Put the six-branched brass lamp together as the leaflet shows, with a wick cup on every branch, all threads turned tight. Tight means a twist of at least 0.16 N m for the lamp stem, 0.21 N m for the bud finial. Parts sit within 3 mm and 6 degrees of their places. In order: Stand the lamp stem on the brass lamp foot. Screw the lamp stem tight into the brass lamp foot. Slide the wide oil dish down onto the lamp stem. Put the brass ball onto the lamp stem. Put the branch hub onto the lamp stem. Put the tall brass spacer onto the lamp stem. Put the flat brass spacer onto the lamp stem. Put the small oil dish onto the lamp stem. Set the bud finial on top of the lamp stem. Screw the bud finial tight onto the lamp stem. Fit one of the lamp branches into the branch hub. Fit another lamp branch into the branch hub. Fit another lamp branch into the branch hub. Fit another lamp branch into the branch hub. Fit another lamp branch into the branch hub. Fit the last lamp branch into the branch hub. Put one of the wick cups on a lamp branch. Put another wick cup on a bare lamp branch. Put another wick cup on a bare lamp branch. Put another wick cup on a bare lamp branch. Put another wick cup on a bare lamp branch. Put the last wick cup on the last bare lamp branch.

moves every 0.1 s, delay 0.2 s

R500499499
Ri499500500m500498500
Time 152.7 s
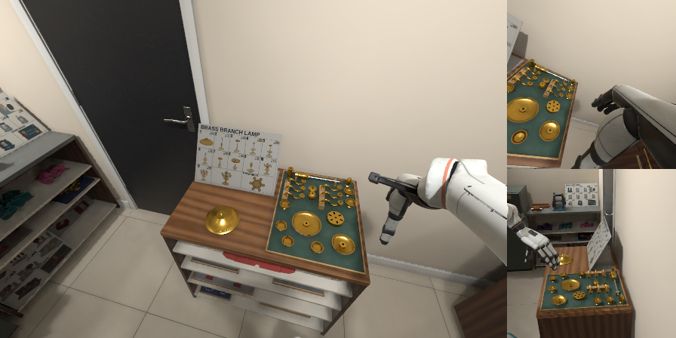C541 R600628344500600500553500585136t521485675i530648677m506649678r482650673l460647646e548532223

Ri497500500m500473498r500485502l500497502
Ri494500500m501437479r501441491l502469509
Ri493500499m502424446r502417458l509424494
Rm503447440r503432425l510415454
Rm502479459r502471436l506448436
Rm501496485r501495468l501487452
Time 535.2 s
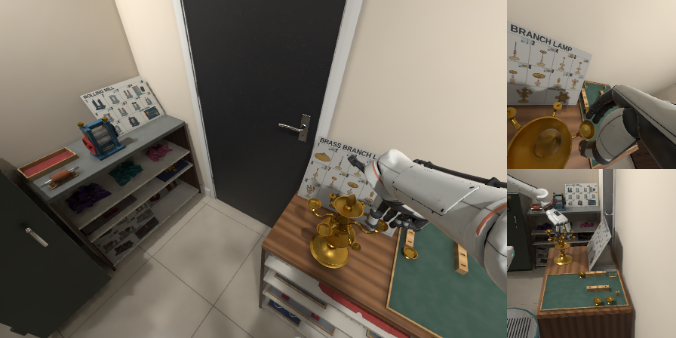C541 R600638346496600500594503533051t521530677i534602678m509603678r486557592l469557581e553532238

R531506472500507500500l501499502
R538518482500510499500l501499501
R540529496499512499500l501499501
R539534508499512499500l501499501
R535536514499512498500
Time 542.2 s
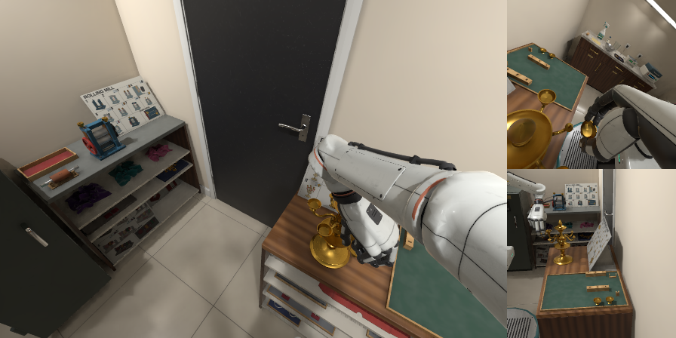C541 R573636324499600504576503435036t522536677i534594678m509594678r486560580l469560573e551532244

R504500504501500500500
R508500508
R510500511502500500500
R511501512t501512497m500496499r500501499
R510501510502500500500
R507500507
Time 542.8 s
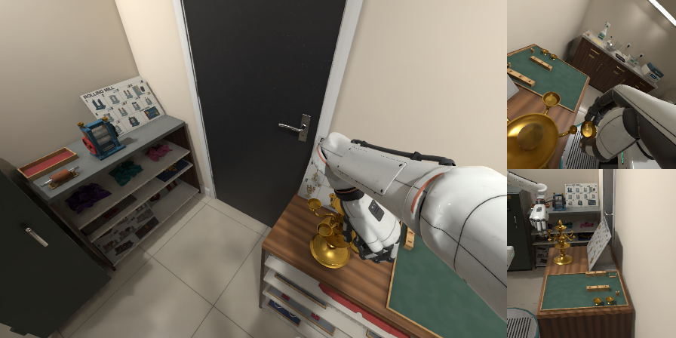C541 R576636328499600506576504435036t522536677i534594678m509594678r486560580l469560573e551532246

R504500503
R502500501501500500500
R501501500
R501502499
R500503499
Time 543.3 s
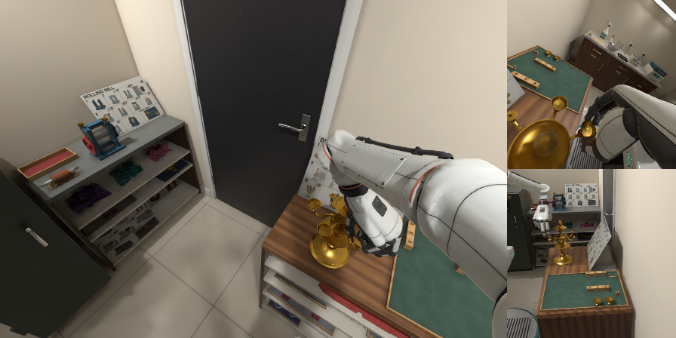C541 R579637332499600507576506435036t522537676i534594678m509595678r486561579l469560572e552533249

R500502499
R500502499
R501502499
hold
R500500498
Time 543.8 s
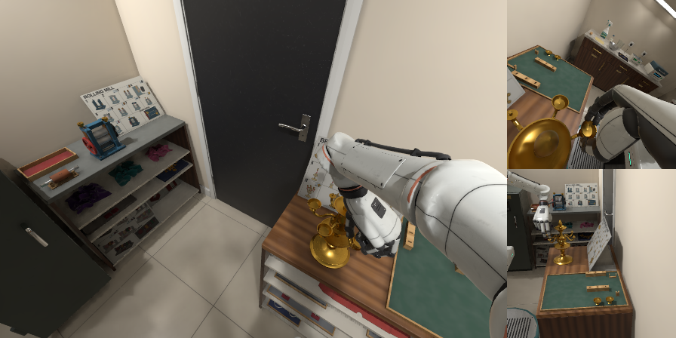C541 R579639332499600508576506435036t522537676i534594678m509595678r486561579l469560572e552533250

hold
hold
R501501499
R501504499t501508499i499495499m500496499
R501504499t500503500i500498500m500499500
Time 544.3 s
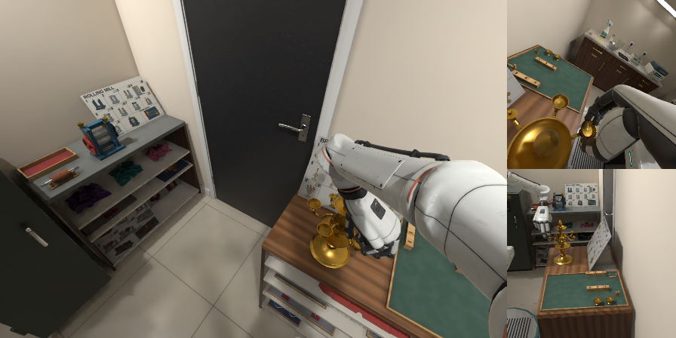C541 R579639332499600508576506435036t522537676i534594678m509595678r486561579l469560572e552533250

Rt500499500i500501500m500501500
R500500499i500502500m500502500
Rt500499500i500502500m500502500
Rt500498500i500503500m500503500
Rt500494500i500507500m500506500r500499502l500499502
Rr500496504l500500504
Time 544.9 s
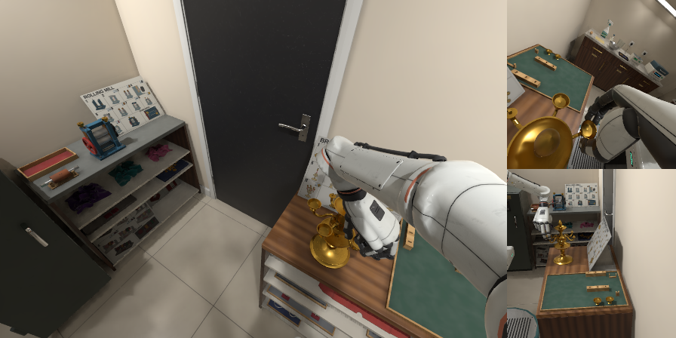C541 R579641332499600508576506435040t522535677i534596679m509597678r486561579l469560572e552533250

Rt500498500r500497509l500498505
Ri499500500r500499506l501497508
R501493499r500500504
R502484499r500500503l501498504
R513480499500499500500r500500503l501500502
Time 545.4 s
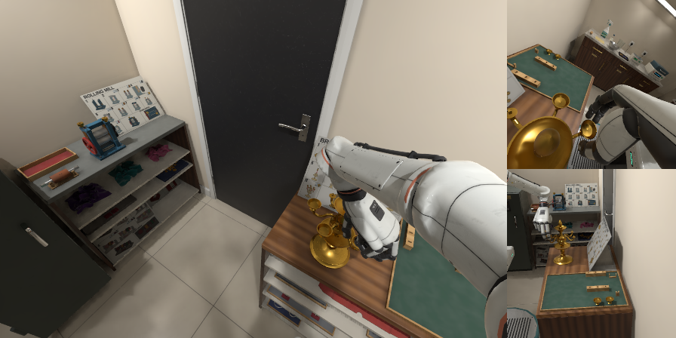C541 R579641332499600508576506435051t521530677i534603679m509603678r486557587l469557579e552533250

R529482498500497500500r500500503l501500502
R544490498499495500500r500500503l501500502
R552498498499494500500r500500503
R554505498500493499500
R554507497500492499500
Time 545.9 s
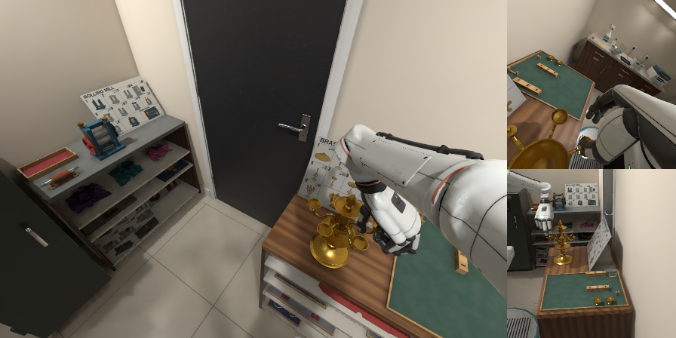C541 R590633332498600507579506439050t521531677i533602678m509603678r486557592l470556584e553532247

R554509497500491499500
R555511497500491498500
R553512497500491498500
R553513498500490498500
R553514498500490497500
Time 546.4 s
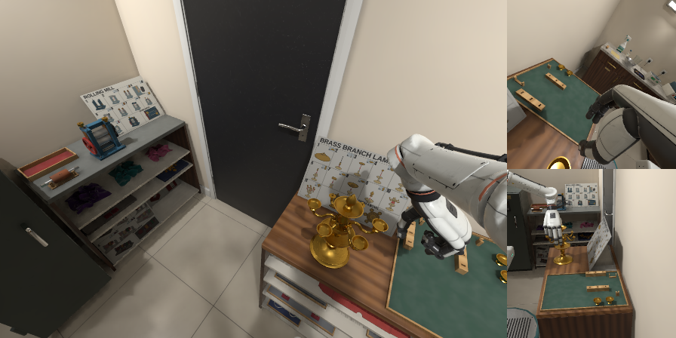C541 R620637331496600505587506452050t521531677i533602678m509603678r486557594l470556585e558533249

R553515498500489497500
R553515498500489498500
R553516497500489498500
R551516498500489497500
R551517498501490497500
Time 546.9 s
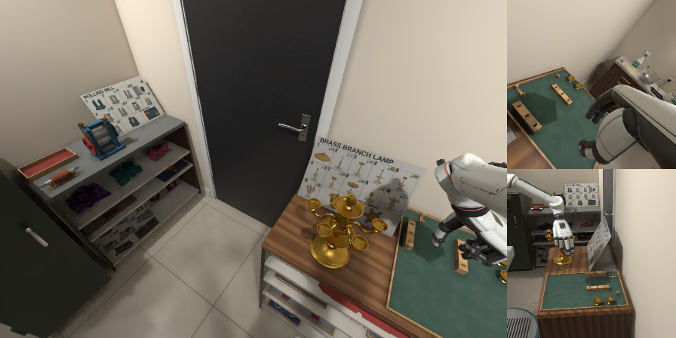C541 R649645330496600503595505471050t521531677i533602678m509603678r486557594l470556585e567536255

R552518498501490497500
R551518498500490497500
R551520498500490498500
R551521498501490498500
R551522498501491497500
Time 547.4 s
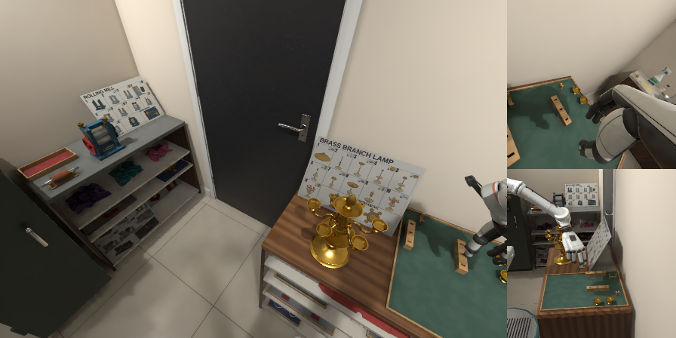C541 R677655329497600501599503490050t521531677i533602678m509603678r486557594l470556585e581542262

R549522498501492497500
R547523498501492497500
R544523498501493498500
R538523498501495498500
R531521498501496497500
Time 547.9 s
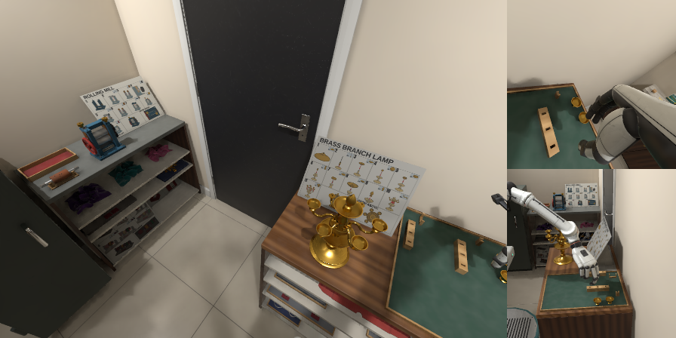C541 R705667328498600499600502508050t521531677i533602678m509603678r486557594l470556585e600554267

R523518499501497497500
R517515500501498498500
R510510501
R503505500
hold
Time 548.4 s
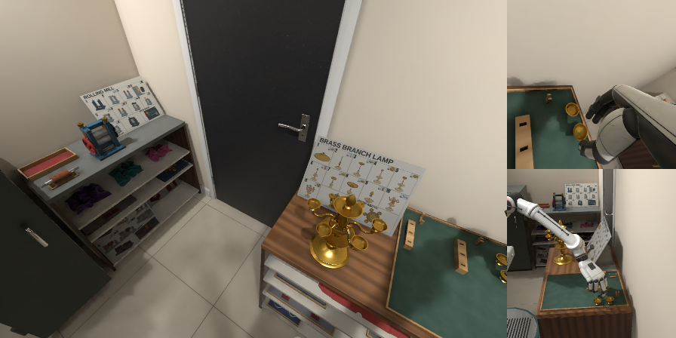C541 R721678328499600499599501516050t521531677i533602678m509603678r486557594l470556585e611567269

hold
R499499500
hold
hold
hold
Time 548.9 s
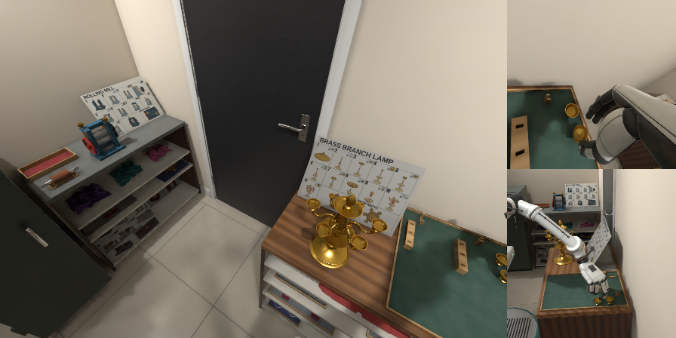C541 R722680328500600500599500516050t521531677i533602678m509603678r486557594l470556585e612568269

hold
hold
R498498500
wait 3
R499505500
R499512500
R499516500
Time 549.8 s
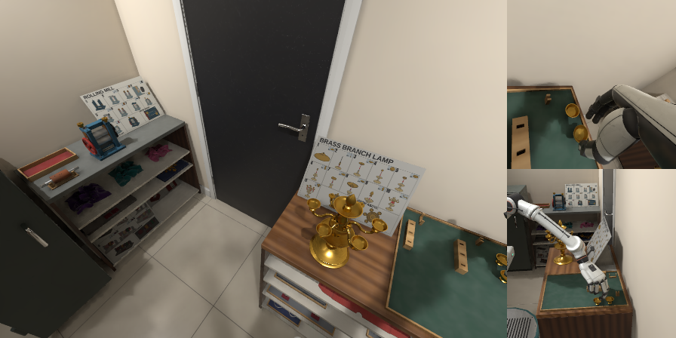C541 R722680328500600500599500516050t521531677i533602678m509603678r486557594l470556585e612567269

R499516500
R498513500
R498511500t500504500i500496500m500496500
R499506500t500506500i500493500m500494500
R500502500m500494500
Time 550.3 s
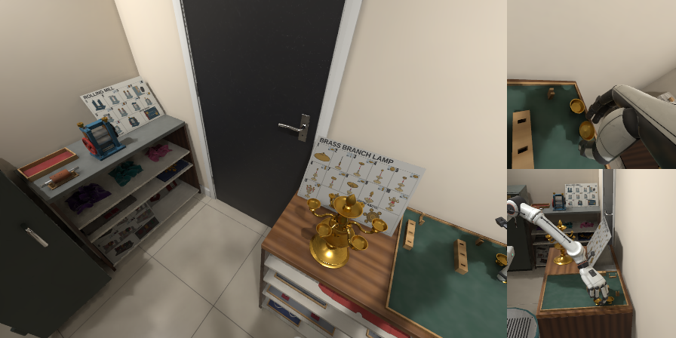C541 R721688328500600500599500516050t521531677i533602679m509603678r486557594l470556585e614571271

Rt500505500i500493500m500494500
R499499499t500501500i500493500m500494500
Rt500501499i500498499m500498499
R499500499t500506499i500498499m500498499r500500499l500500499
Rt501512498i500498499m500498499r500500496l500500496
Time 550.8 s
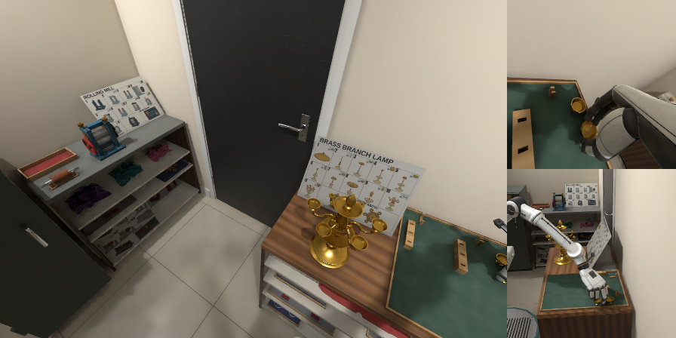C541 R722690328500600500599500516037t521535677i534593679m509594679r486557594l470556585e615572271

Rt501513498i499496499m500496499l501500496
Rt501511498i499495499m500495498r500500496l501501496
Rt500511498i499494499m500493498r500500496l501501496
R499497500r500500496
R498491500500499500500r500501496l500501497
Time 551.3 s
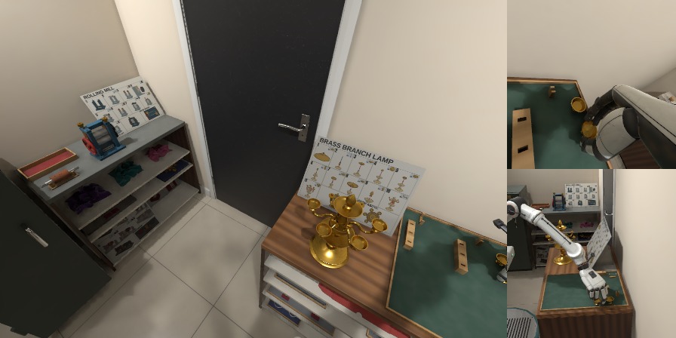C541 R722690328500600500599500516035t522537677i534593678m509595678r486557589l470556580e615572271

R496483501500498500500m499494498r500501496l500501497
R488475505500497500500
R478472510500494500500t501511497r499501496l500501497
R467472516500491501500
R459475520500489501500
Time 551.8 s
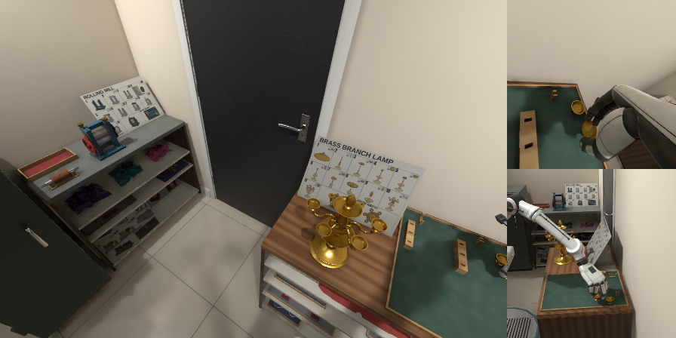C541 R718682330500600500598500520035t521537677i534592678m509594678r486558583l470558575e612568270

R455478521500488501500t501511498r500502499l500501499
R453480521500487501500
R453480521501485502500
R453482520501485502500r499502499
R452482520500484502500
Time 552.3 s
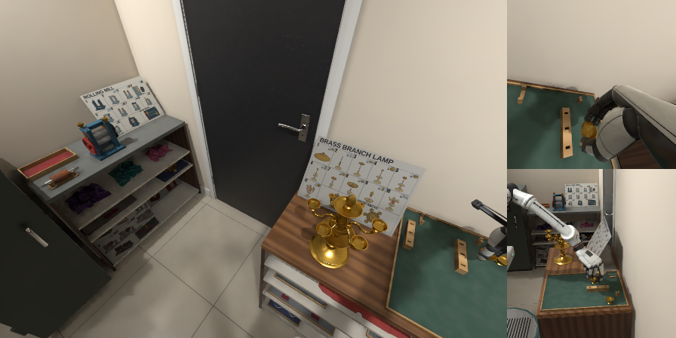C541 R696670341501600500591500541035t521537677i534592678m508594678r486560580l469559573e599554268

R452483520500483502500
R452483520500483503500
R450483519500482503500
R452483518500483502500
R452483518500483502500
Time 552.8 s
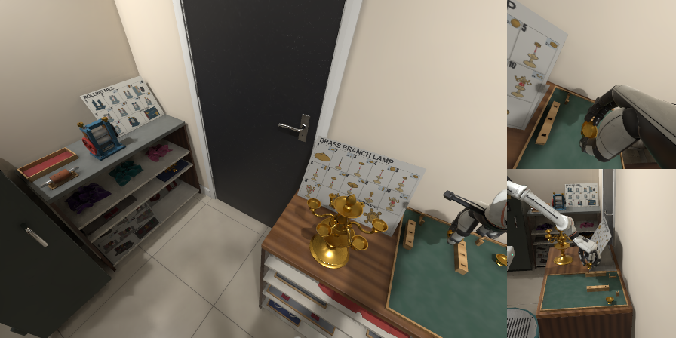C541 R670661352499600499574501567035t521537677i534592678m508594678r485561579l469560573e586545264

R452483517500483503500
R452482516500483503500
R451481516501484502500
R451481515501485502500
R451480514500485503500
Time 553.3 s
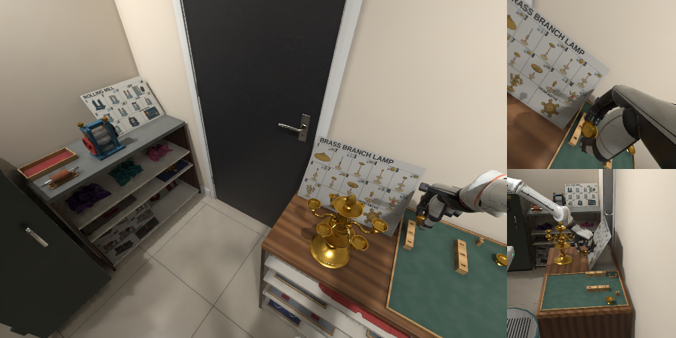C541 R644652361498600498549502587035t521537677i534592678m508594678r485561579l469560573e576540260

R452480513499486503500
R456481511500489502500
R461482508500491502500
R466484506500493502500
R472486505500495502500
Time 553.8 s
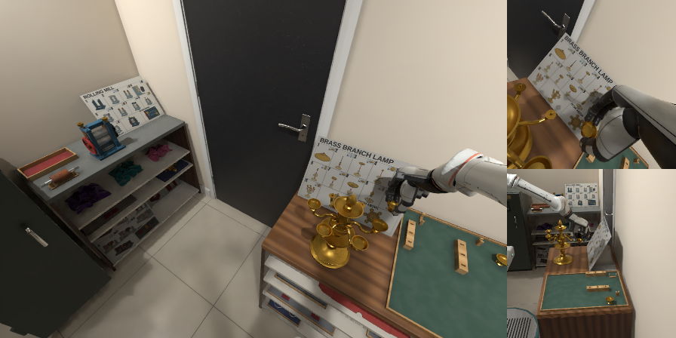C541 R619642368498600497527503596035t521537677i534592678m508594678r485561579l469560573e568536256

R479490503500496501500
R485492501500497501500
R492495500
R497497500
hold
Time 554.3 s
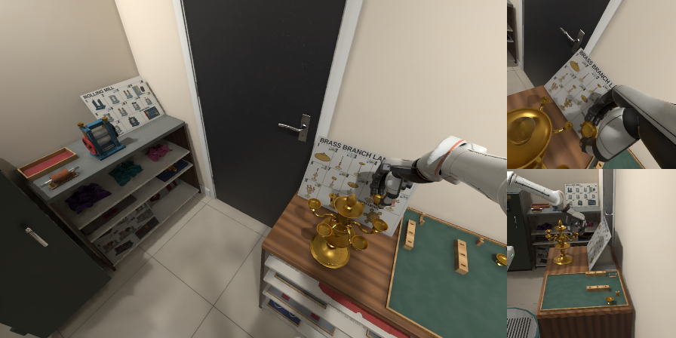C541 R607636370497600497518504598035t521537677i534592678m508594678r485561579l469560573e563535253

hold
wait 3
R501499498
hold
hold
hold
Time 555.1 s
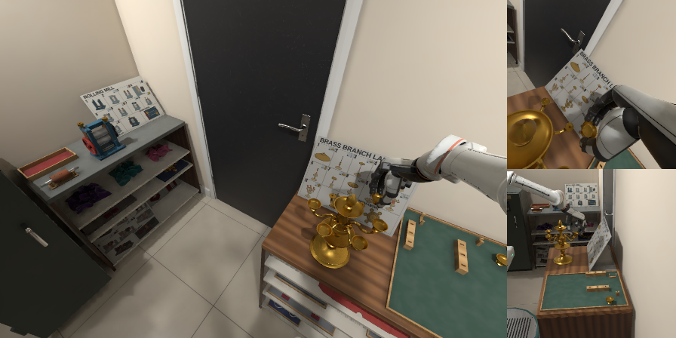C541 R607636370496600497519504598035t521537677i534592678m508594678r485561579l469560573e563535253

R494499499501500500500
R487499500
R483499501502500500500
R482499502
R485500501502500500500
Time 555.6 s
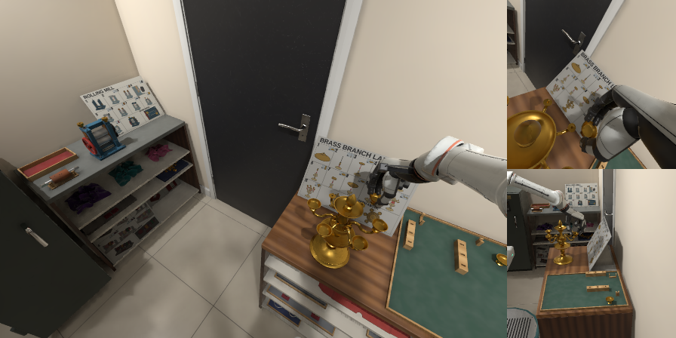C541 R604636370496600497519503598035t521537677i534592678m508594678r485561579l469560573e562534252

R490500500
R494500499
R497500499
R499501499
R500502499
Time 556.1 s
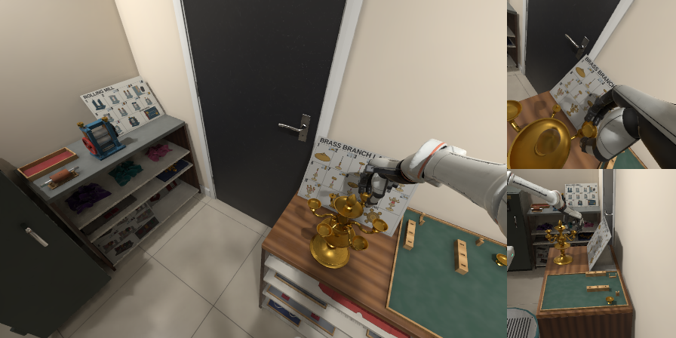C541 R597637372496600500519501598035t521537677i534592678m508594678r485561579l469560573e560534251

R500502499
R500502499
R500502498
R500502498
hold
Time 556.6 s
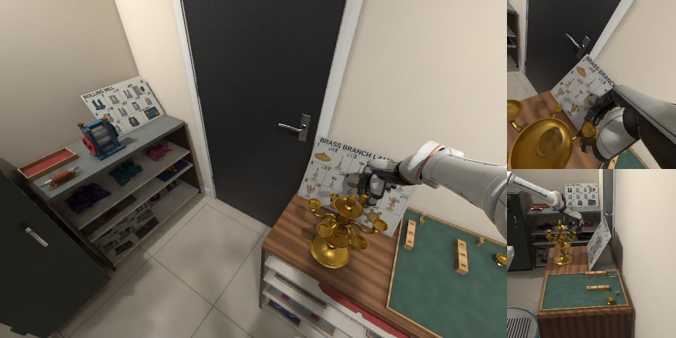C541 R597638372496600500519501598035t521537677i534592678m508594678r485561579l469560573e560534251

R500500499
hold
hold
R500501498i499494498m501494498
R500503498t501508499i499495499m500496499
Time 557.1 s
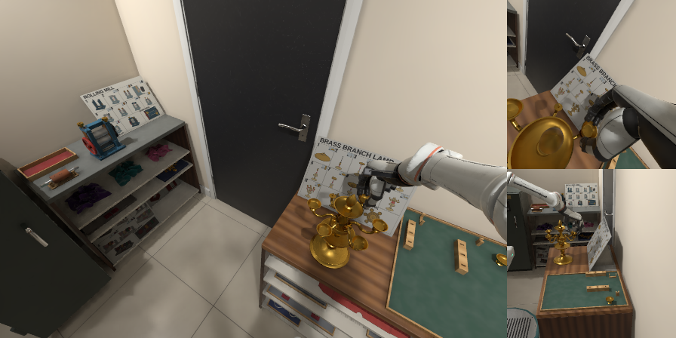C541 R597639372496600500519501598035t521537677i534592678m508594678r485561579l469560573e560534251

R500503499t500503500i500499500m500499500
R500502499t500499500i500501500m499501500
Ri500502500m500501500
Rt500498500i500502500m500502500
Rt500498500i500503500m500502500
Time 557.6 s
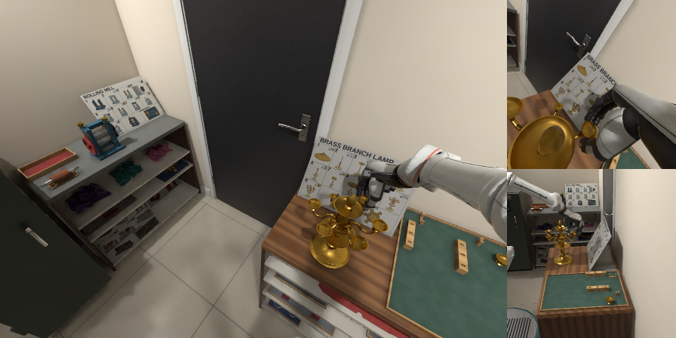C541 R597641372496600500519501598037t521536677i534593679m508595679r485561579l469560573e561534252

Rt500495500i500507500m500506500r500499502l500499502
Rt500497500r500500505l500500504
Rm500503499r500499506l501498505
Rr501495506l502497508
R500497499r501496506l502497505
R500490499r500501505l501498504
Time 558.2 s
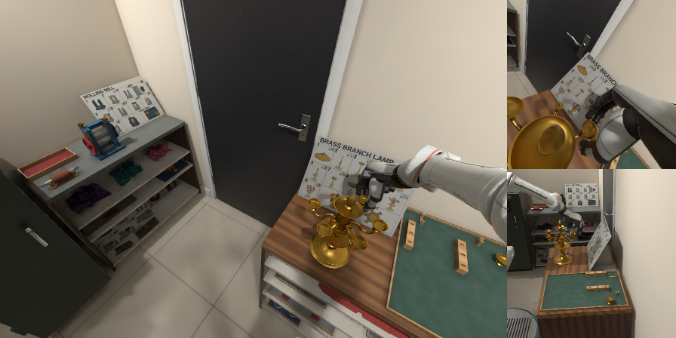C541 R597641372496600500519501598048t521532677i534601679m509602678r485560584l468559576e561534252

R503484498r500501505l500500503
R518485495500501500500
R534491492500503500500t500499499i500501499m500501500r500499502
R546496490500504500500
R550500489500505500500t500499500i500501500
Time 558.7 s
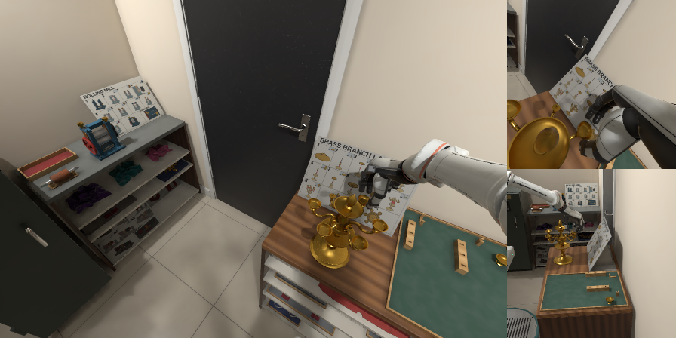C541 R600636371497600500519501598049t521531677i534601679m509601678r486558593l469556584e561534250

R551503488500506499500
R551505488500507499500
R550507488500507499500r500500501
R551509488500508499500
R550510488500508498500
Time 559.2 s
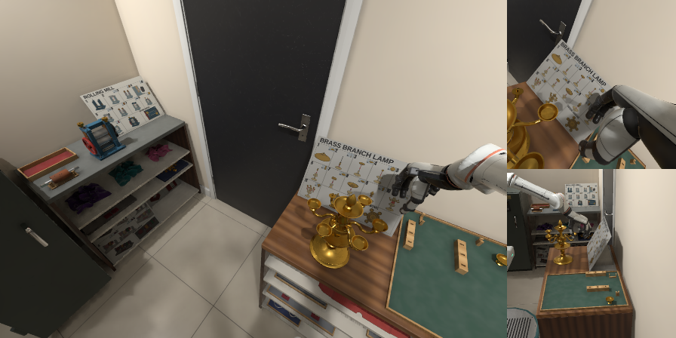C541 R626636366496600500529501596051t521530677i534603678m509602678r486557593l469556584e568536254

R549511488500509498500
R550512488500509498500
R549513488500509498500
R547514489500509498500
R549515489500509498500
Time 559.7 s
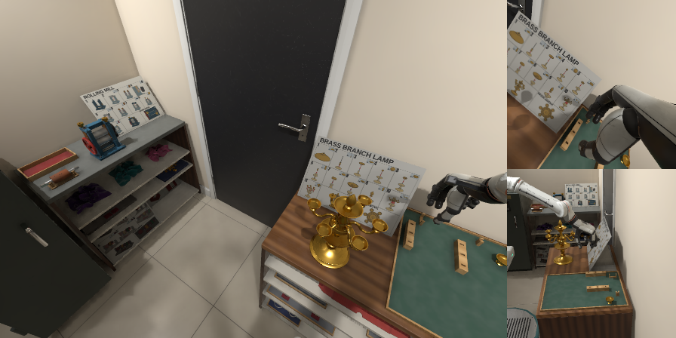C541 R655642360497600501544501590051t521530677i534603678m509602678r486557594l469556584e579540259

R548515489500509498500
R548516488500509498500
R547517489500509498500
R546518490500509498500
R546520490500509498500
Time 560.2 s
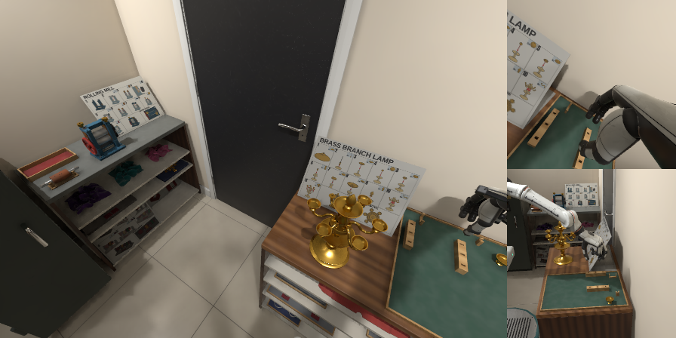C541 R682651354498600501558501581051t521530677i534603678m509602678r486557594l469556584e593549264

R546521489500508498500
R546523489500507498500
R544524491500507498500
R541524491500506498500
R537523492501506498500
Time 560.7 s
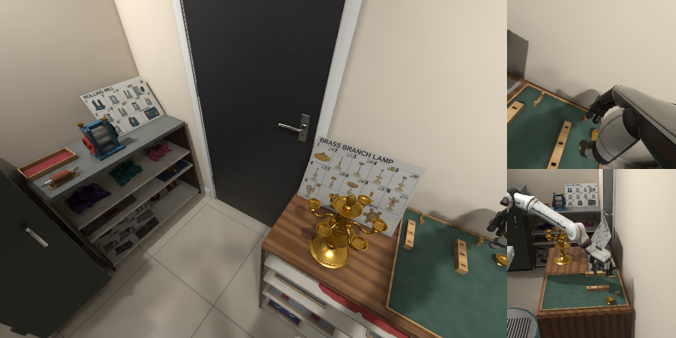C541 R707663348498600500570501572051t521530677i534603678m509602678r486557594l469556584e608562268

R531522493501505498500
R524521495500503498500
R518517497500502497500
R512512498
R506506500501501499500
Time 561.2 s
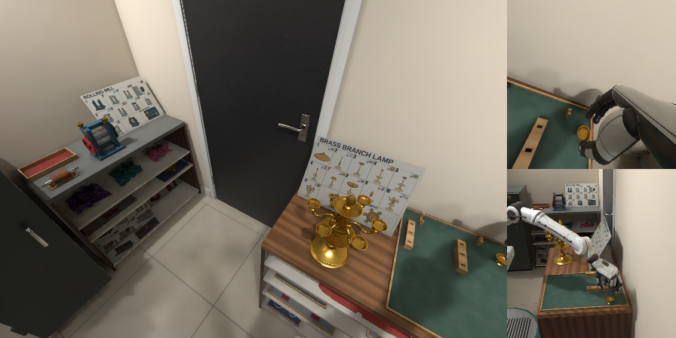C541 R726676344498600500576502565051t521530677i534603678m509602678r486557594l469556584e620579270

hold
hold
hold
R499499500500500499500
hold
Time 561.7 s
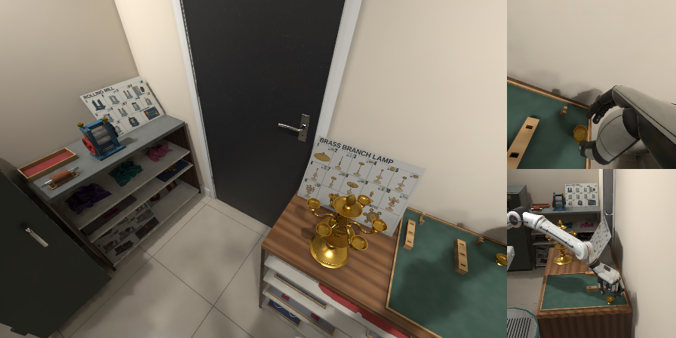C541 R731680344499600501577500564051t521530677i534603678m509602678r486557594l469556584e622584270

hold
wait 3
R498498500
hold
hold
hold
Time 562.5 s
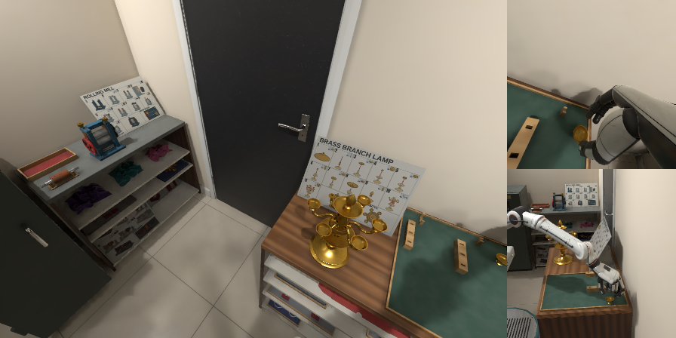C541 R730680344500600501577500564051t521530677i534603678m509602678r486557594l469556584e622583270

R498505500
R497511500499500500500
R497516500
R498515500
R498514499
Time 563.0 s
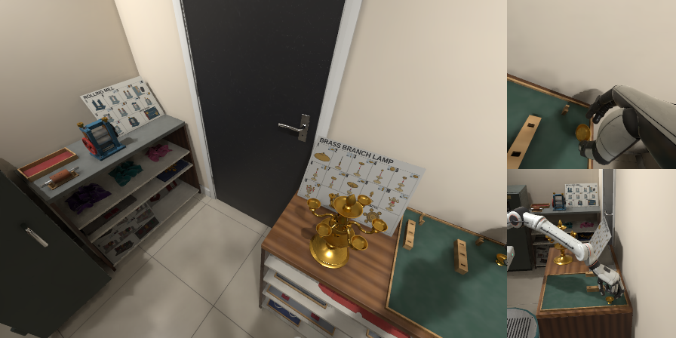C541 R730683344500600500577500564051t521530677i534603678m509602678r486557594l469556584e622584271

R499510499t500504500i500496500m500498500
R499505499t500506500i500494500m500495500
R499502500i500494500
R499500500t500505500i500494500m500495500
Rt500505500i500494500m500495500
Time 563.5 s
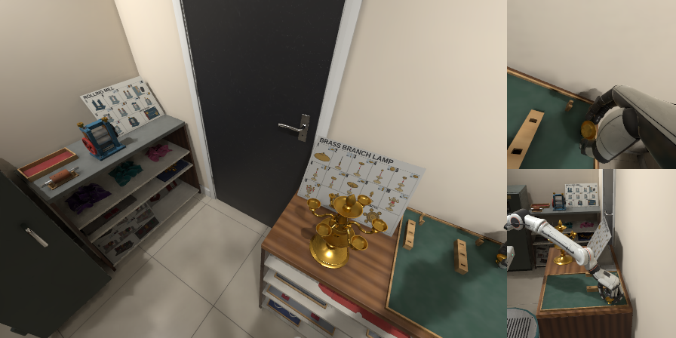C541 R730689344500600500577500564042t521535677i534598678m509599678r486557594l469556584e623587272

Rt500501500i500498500m501500500
R499500499t501504499i499498499m500499499r500500499l501500499
Rt501509498i499497499m500497499r500500496l501500496
Rt501511497i499495498m500496498
Rt500509498r500500496l501501496
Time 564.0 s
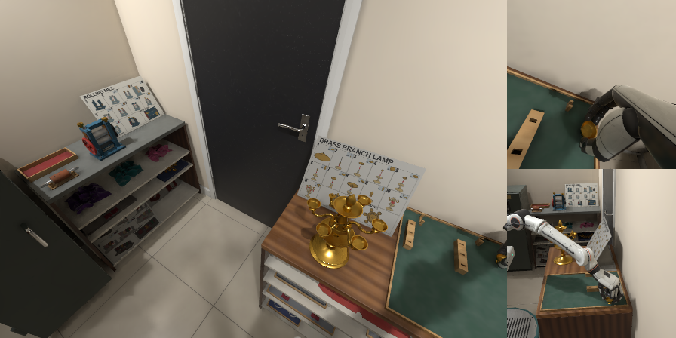C541 R730690344500600500577500564038t521537677i534595678m509597678r486557593l470556584e624588272

Rt500510498i499494499m500494499r500500496l501501496
R499497500r500500496
R498490500r500501496l500501497
R495483502500499500500m500495498r499501496l500501497
R485476506500496500500
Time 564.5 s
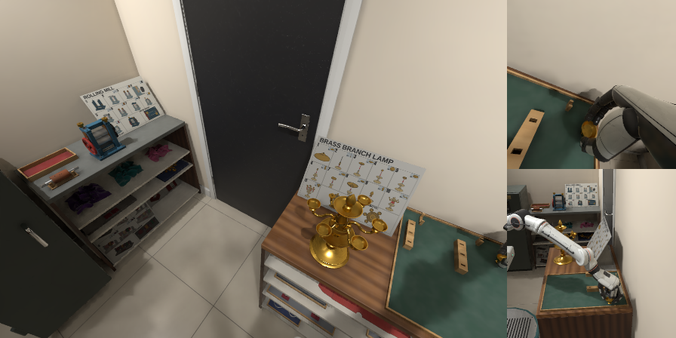C541 R730689344500600500577500564036t521538677i534594678m509596678r486557586l470557577e623588272

R474473509500493500500r499501496l500501497
R464473513500491500500
R458474516500489501500
R453476518500487501500r500502498l500501499
R454478517500486501500
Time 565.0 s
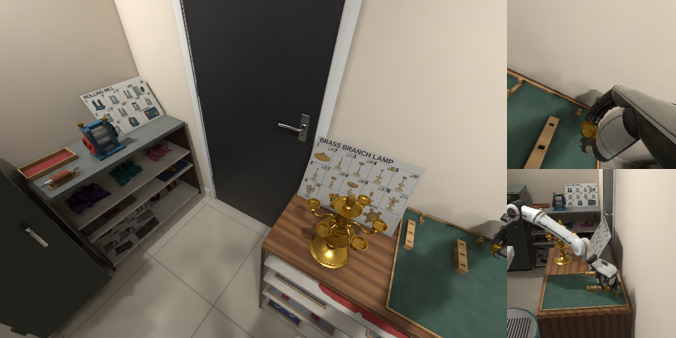C541 R717677349501600500569500572036t521537677i533594678m509596678r486558581l469559573e617576271

R453479517499484502500
R452479518499483502500
R452480518500483502500
R451481518500482503500
R453482517500481503500
